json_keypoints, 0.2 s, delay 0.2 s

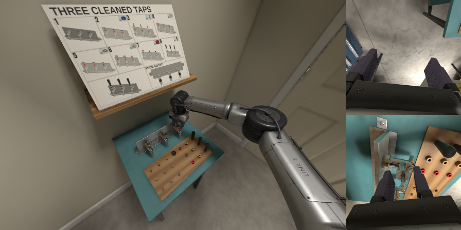R 648 -201 922, 0 0 -100, -75 -66 0, 39. L 356 353 1175, 0 0 -100, 0 -100 0, 94. Base. Head -19 44. Camera 238 -27 1426, 68 -23 -69, -32 -95 0
{"right": {"points": [648.1, -201.3, 1042.4, 670.3, -181.3, 922.5, 626.0, -220.4, 922.4]}, "left": {"points": [356.4, 353.1, 1294.9, 356.5, 296.1, 1174.9, 356.4, 410.1, 1174.9]}, "base": [0.0, 0.0, 0.000], "head": [-0.329, 0.767]}

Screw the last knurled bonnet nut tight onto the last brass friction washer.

{"right": {"points": [640.1, -195.8, 1055.8, 655.2, -170.2, 935.9, 624.8, -220.7, 935.8]}, "base": [0.0, 0.1, 0.000]}
